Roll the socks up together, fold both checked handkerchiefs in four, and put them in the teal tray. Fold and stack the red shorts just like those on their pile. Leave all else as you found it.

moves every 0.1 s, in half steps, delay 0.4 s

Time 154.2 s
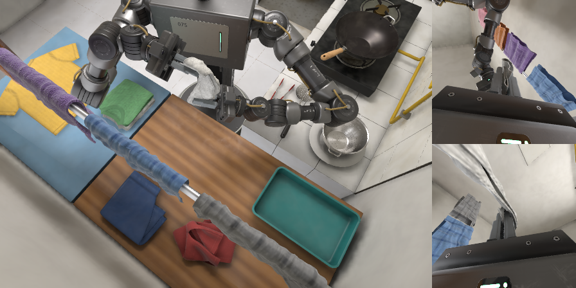C568 R489626347580483443547458578004e393683373 L481669357407462498502500400004e608704364

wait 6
L499500498498500499500
R499500502 L496498493494500498500
R501502502 L488496482485500496500
R503502505 L482494470475500493500
R503504505 L476492460469500491500
R502504507 L473492455465502490500
R504506507 L471488454461502491500
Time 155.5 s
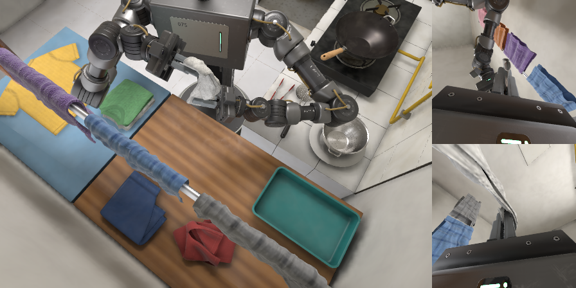C568 R489626347580483443547458578004e393683373 L481669356407463498502499400004e608704363

R504506507 L471486454461502491500
R504506507 L475482456462502489500
R504506507 L477478458463502490500
R506506508 L477474462463504490500e470444475
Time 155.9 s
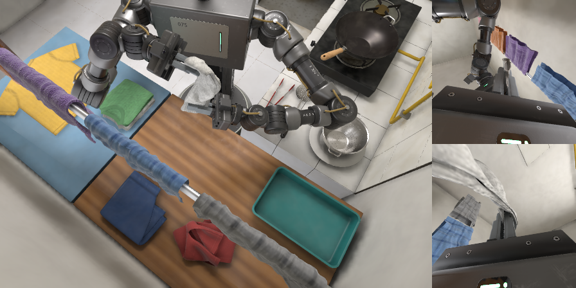C568 R490626348580483443547458578004e394683373 L476668348405469507501476403004e602698358

R506506508 L476470466461506491500
R504506507 L477466471461506491500
R504506507 L477464477463506492500
R506506508 L478460483462508493500
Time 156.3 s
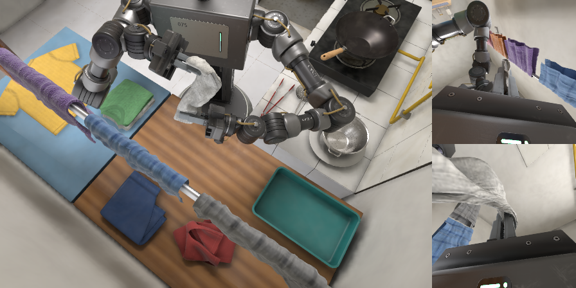C568 R491628350580483443547458578004e394683373 L471664339404478516497452412004e596690352

R506506510 L481458486462508493500
R506506510 L484458491462510495500
R504504507 L487456496462510495500
R504504507 L487456501461512497500
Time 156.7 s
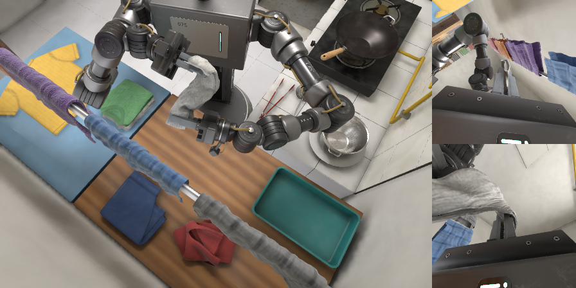C568 R492629351580483443547458578004e395684373 L467657334404488525490432428004e589679348

R504504507 L491454502463512498500
R506506510 L495456505463514498500
R506506508 L497458510463514498500
R506506508 L500456515463516500500
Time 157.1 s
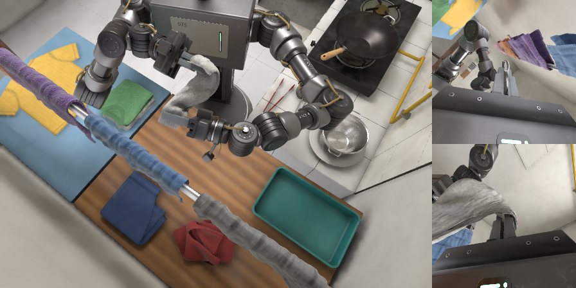C568 R493630352580483442547458578004e395684373 L463649332406499533483416448004e583667347

R504504507 L501456517464516502500
R504504507 L501456517465514505500
R503504505 L504454516465512507500
R503502503 L506452516464510511500
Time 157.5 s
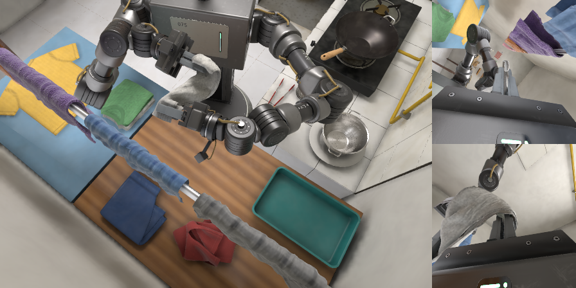C568 R494631354580483442547458578004e396684373 L463641334409509541479406473004e577655347

R501500502 L506450516465508515500
L507450519466508517500
L509450519465508519500
L512454522465508519500
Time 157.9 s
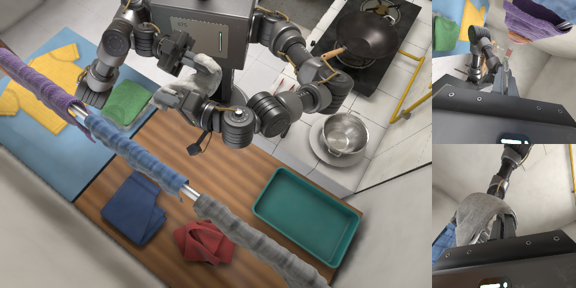C568 R494632355580483443547458578004e396684373 L463633336413515546480402495004e575648349

L516456523465506519500
L520458526466506517500
L519462528466506517500
L520466531465508519500
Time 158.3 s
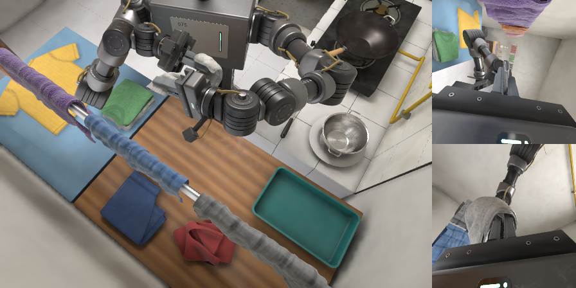C568 R494632355580483443547458578004e396684373 L464623340413517547491402519004e574641352

L524470532465508519500
L526474532465508519500e528482520
L528478535466508517500
L529480535468506518500
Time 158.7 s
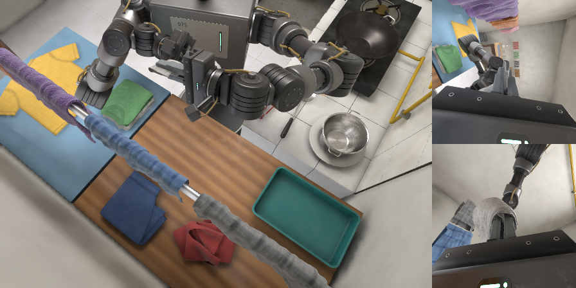C568 R494632355580483443547458578004e396684373 L468615345413517547506410544004e578636355

L528484535468506518500
L529490531468506516500
L525492528471506515500
L517494519480504511500
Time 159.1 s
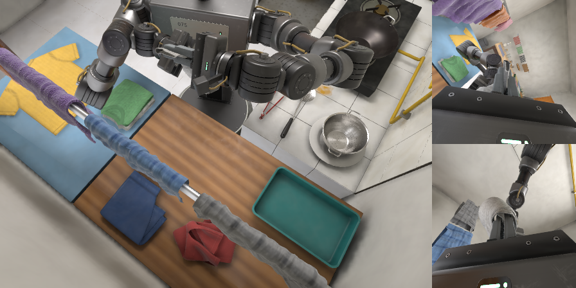C568 R494632355580483443547458578004e396684373 L474610352414517547519424563004e584633360

L509496513488504507500
hold
hold
hold
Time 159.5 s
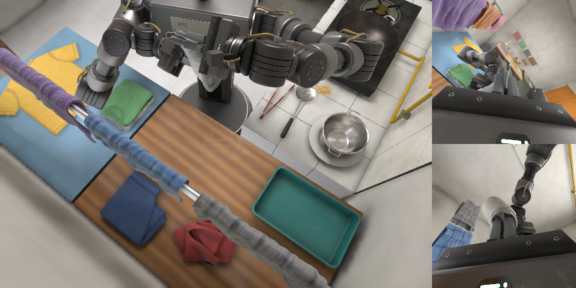C568 R494632355580483443547458578004e396684373 L479608358413517547529441575004e590632363

hold
hold
L501500502498500501500
L503500505495500503500
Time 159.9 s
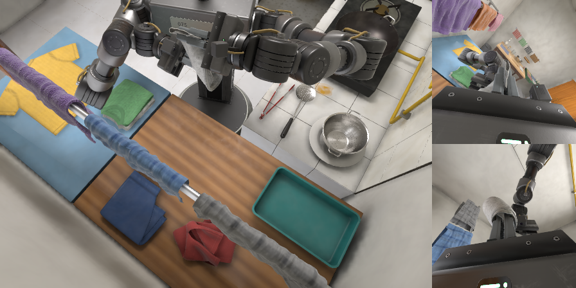C568 R494632355580483443547458578004e396684373 L480607358414517547531444577004e590632363

L509502511485502508500
L514504516476504512500
L517504519468506516500
L519504520466506517500
L521504522465508519500
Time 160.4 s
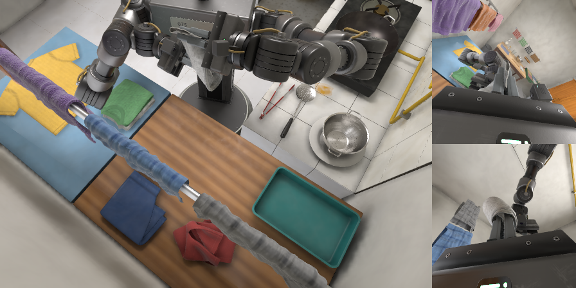C568 R494632355580483443547458578004e396684373 L480607359413517547533448579004e591632364

L521506522465508519500
L521508521465508519500
L519512520464506517500e525496522
L520512518464506517500e525496522
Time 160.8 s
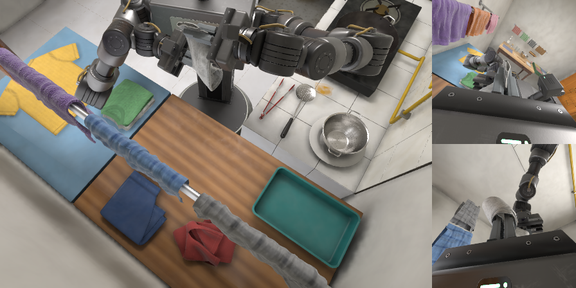C568 R494632355580483443547458578004e396684373 L484608363413517547541470586004e596632367

L517512519463508519500e524498519
L518514518465508519500
L517514515465508519500
L517516515465508519500
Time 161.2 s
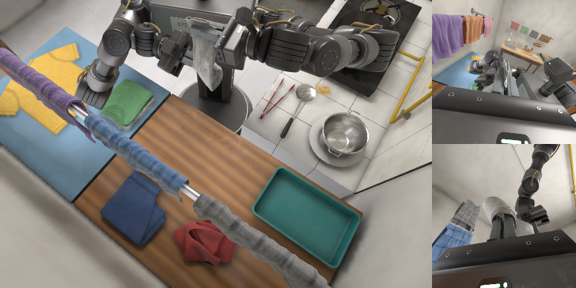C568 R494632355580483443547458578004e396684373 L488610367413517547547497588004e601632370

L517518513463508519500
L515520513463506519500
L516520511463506519500
L514520510465506519500
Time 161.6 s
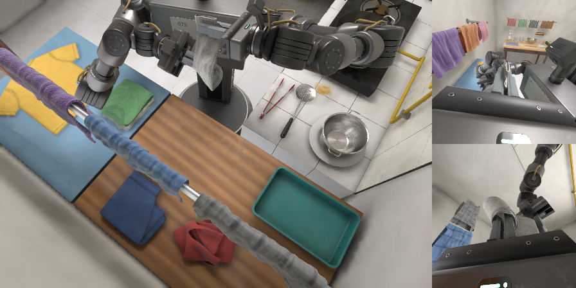C568 R494632355580483443547458578004e396684373 L491613370413517547550524583004e605633373

L514520510466508517500
L512520508466508517500
L511520505463508519500e513502512
L511522505463508519500e513500514
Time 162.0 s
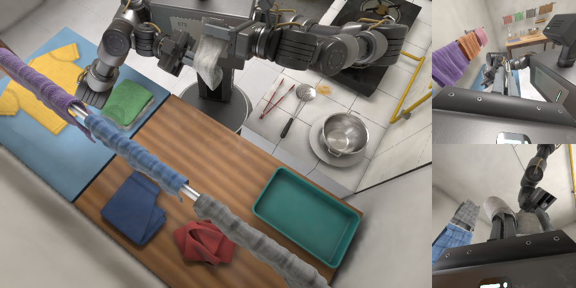C568 R494632355580483443547458578004e396684373 L494617372413517547548549572004e609634375

L511522505463506519500
L510522503465506519500
L508522500465506519500
L506522500466508517500
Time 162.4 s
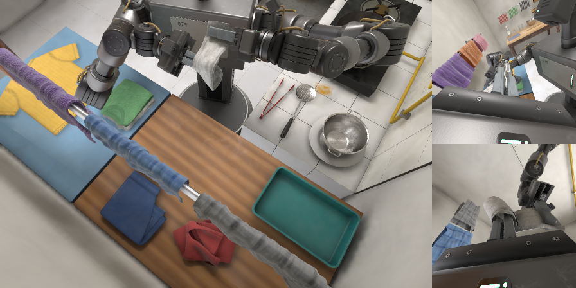C568 R494632355580483443547458578004e396684373 L497621373414517547544571555004e612635377

L504522499464508517500
L502522499464508517500
L502522499463506519500
L503522497463506519500
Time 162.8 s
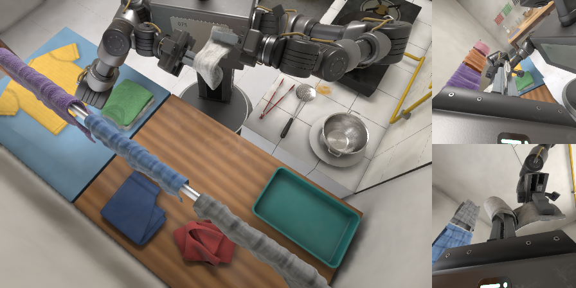C568 R494632355580483443547458578004e396684373 L498626374413517547536587535004e614636379

L501522496465506519500
L499520496465508519500e499498502
L500520494463508519500
L498518493463508519500
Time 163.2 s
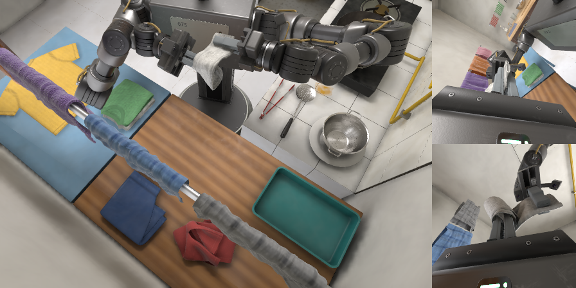C568 R494632355580483443547458578004e396684373 L499630373413517547525596511004e615638379

L498518491466506517500
L496520486466506517500
L493522481465506519500
L490520478466506517500
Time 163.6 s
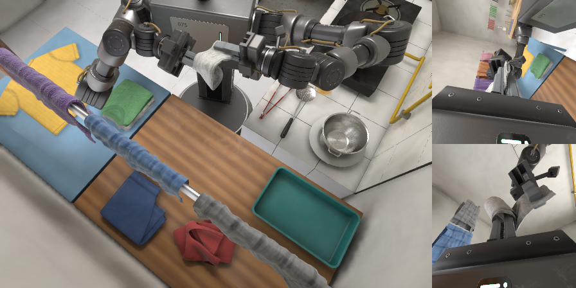C568 R494632355580483443547458578004e396684373 L499634372414517547512598487004e615637379

L490518478470506517500
L492514483478504510500e485482496
L495508488488502507500e484470504
Le490474507
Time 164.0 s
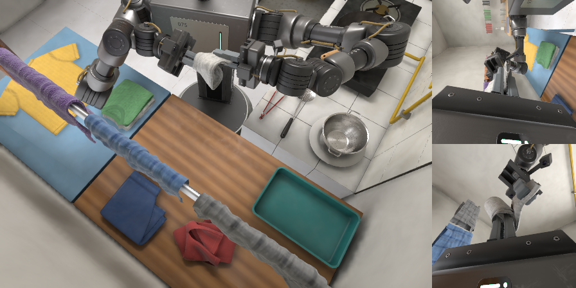C568 R494632355580483443547458578004e396684373 L498638369413517547499594465004e613638377

hold
hold
hold
hold
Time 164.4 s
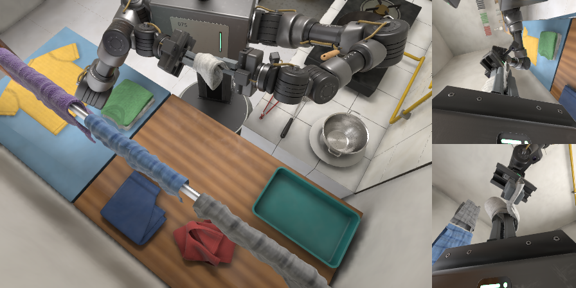C568 R494632355580483443547458578004e396684373 L496640366413517547493589456004e611635377

hold
hold
hold
hold
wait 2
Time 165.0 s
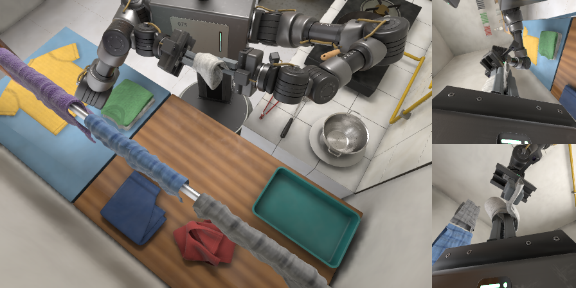C568 R494632355580483443547458578004e396684373 L496640366413517547493589456004e611634377

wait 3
L500500500500500500516
hold
L500500500502500499500
hold
L499500502505500497500
L501502502505500495500
L503506503508498494500
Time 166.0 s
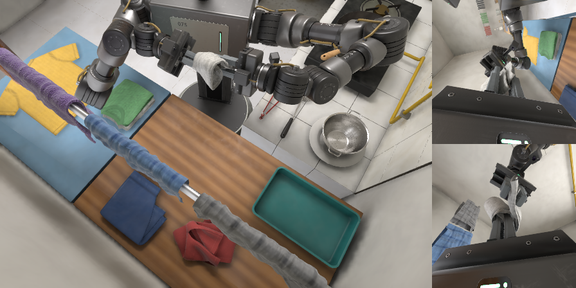C568 R494632355580483443547458578004e396684373 L496640366413517547494590456020e611634377

L507508506510498494500
L510510507514498494500
L512510510515498492500
L514510510515496492500
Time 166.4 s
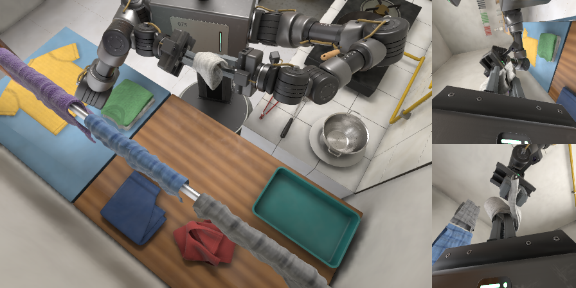C568 R494632355580483443547458578004e396684373 L497640366414518547496591459020e611634377

L515508513515496492500
L515504513514498494500
L515504515512498493500
L515504515512498493500e518518509
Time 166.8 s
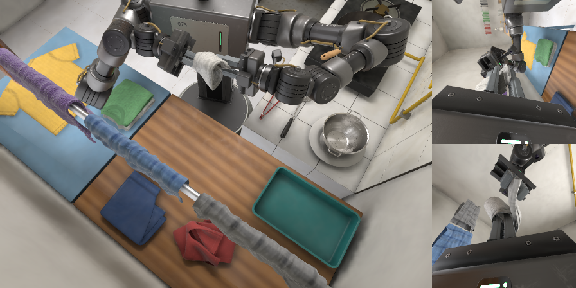C568 R494632355580483443547458578004e396684373 L499642368414517547502595469020e614636379

L515502513512498493500e520520510
L515502513512498493500e518518509
L513502512510498493500
L508500509507498496500
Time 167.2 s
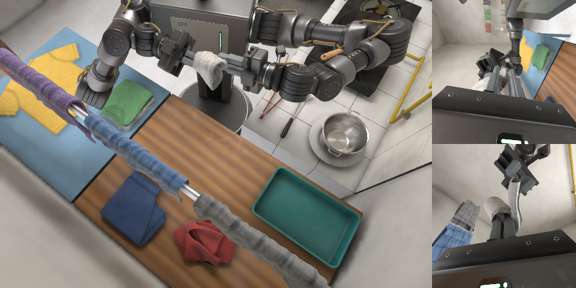C568 R494632355580483443547458578004e396684373 L502643371414517547507597477020e617638381

L503500505
L500500500502500499500
L500500500
L500500500500500500500
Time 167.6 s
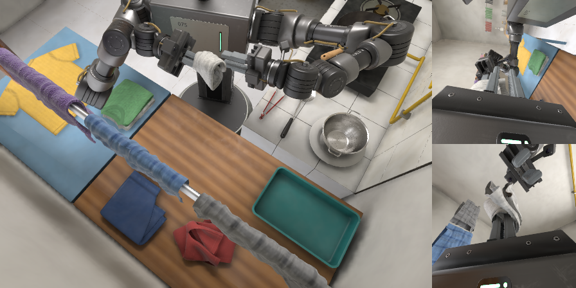C568 R494632355580483443547458578004e396684373 L504644373414517547511598484020e619641382

hold
hold
hold
hold
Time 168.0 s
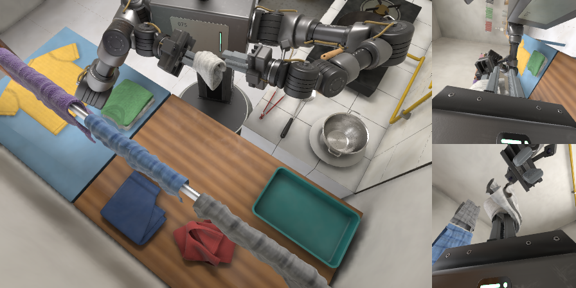C568 R494632355580483443547458578004e396684373 L505644373414517547512598485020e620641382

L500500500500500500540
L501500502500500500540
L505500504502498501540
L509498507502496499540
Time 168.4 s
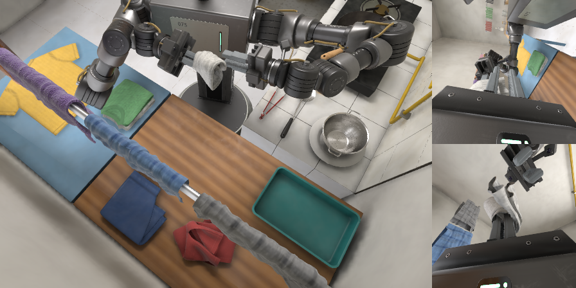C568 R494632355580483443547458578004e396684373 L505644373414517547512598485020e620641383

L512498510502494499540
L513498514502494499540
L515496515501490496539
L513492512500486494500
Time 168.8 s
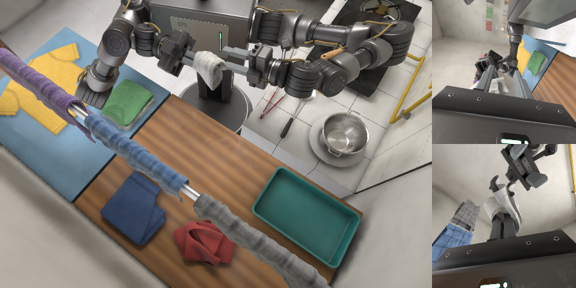C568 R494632355580483443547458578004e396684373 L505644373413517546512598486057e621642384

L510486507496480491500e524510532
L507482504494476490500e521510529
L504478499491472487500e519504528
L502476499489468487500e511496526
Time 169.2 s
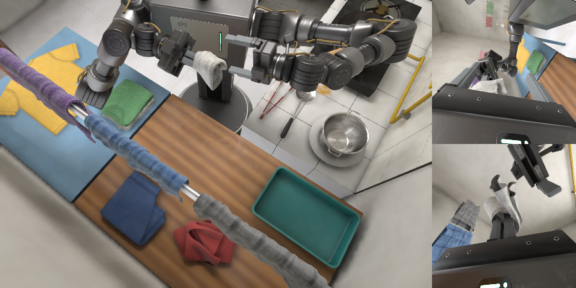C568 R494632355580483443547458578004e396684373 L508643376411519541515598488110e625644389

L501474496488468484500e506484524
L501472496488466484500e500478523
L502470494488466484500e495470519
L502472494488466484500e491466516
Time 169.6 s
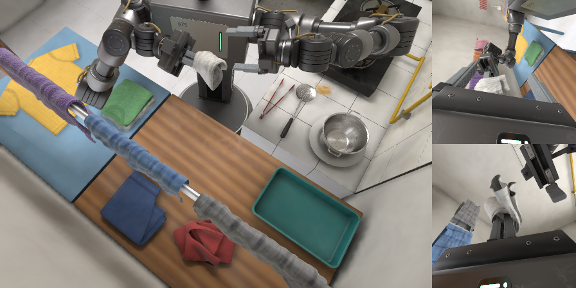C568 R494632355580483443547458578004e396684373 L509639376407527523525596487110e629645394

L502474494488466484500e485460515
L500476492490466485500e482456512
L499478489494466486500e477454508
L496482486498466487500e470450504
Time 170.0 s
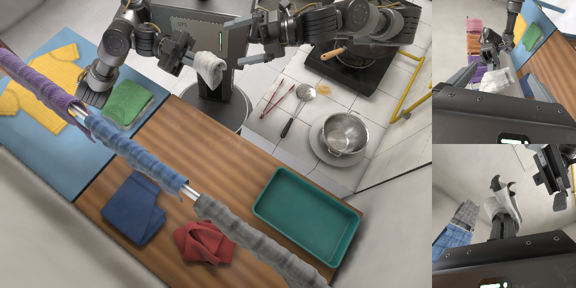C568 R494632355580483443547458578004e396684373 L510634375407537502536592486110e629641397

L492488483501464488500e465448500
L489492480505464489500e457444498
L489494480507464490500e451442497
L489494480507462490500e445440495
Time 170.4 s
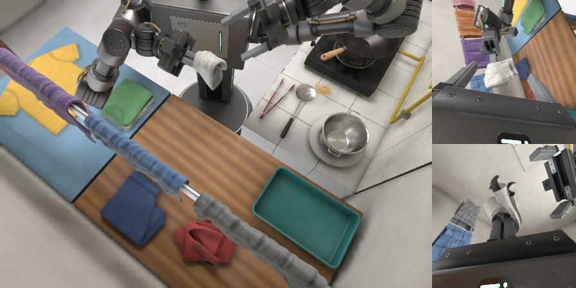C568 R494632355580483443547458578004e396684373 L510629373415547476549587492110e624631400

L489494480507462490500e441440496
L489494480507464490500e437442497
L489494480507464490500
L491494481508464488500
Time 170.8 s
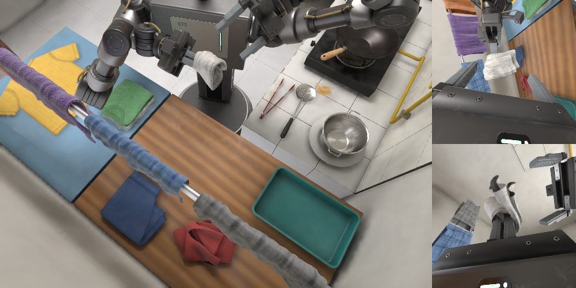C568 R494632355580483443547458578004e396684373 L508628369427554459556583509110e615620399

L490494483507462490500
L492494483507462490500
L492494485507466490500
L494494486507470490500
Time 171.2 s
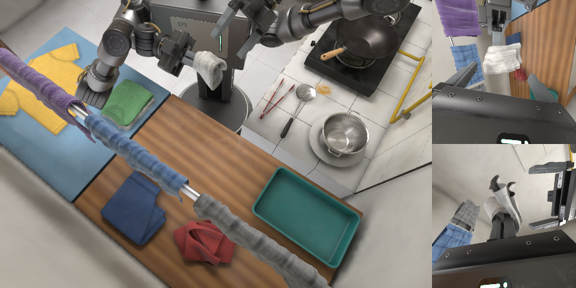C568 R494632355580483443547458578004e396684373 L506627365443561446557578527110e603608400

L495496488504474493500e447466525
L496498491502480494500e461474526
L497498495501488496500e478482525
hold
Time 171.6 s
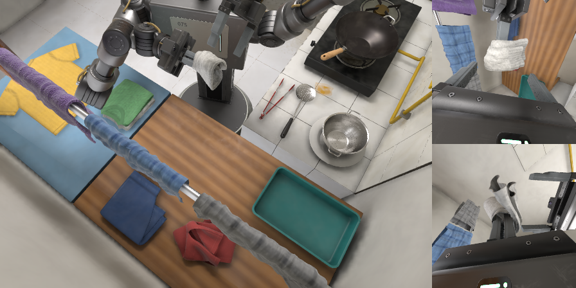C568 R494632355580483443547458578004e396684373 L504626362461568438554572544110e590598404

hold
hold
hold
hold
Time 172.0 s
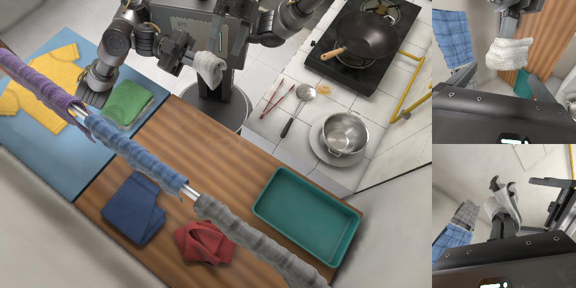C568 R494632355580483443547458578004e396684373 L503625361469570435552570550110e584595408

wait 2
L499502498
L494508492
L489514487
L487520482
L484524477
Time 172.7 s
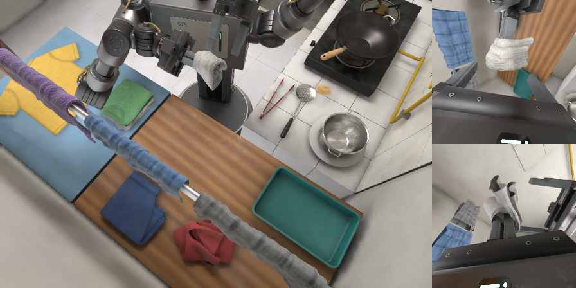C568 R494632355580483443547458578004e396684373 L504625361469569435552570550110e584595408

L482528474e489504480
L482528474501500502500e489504480
L485528473
L487526473
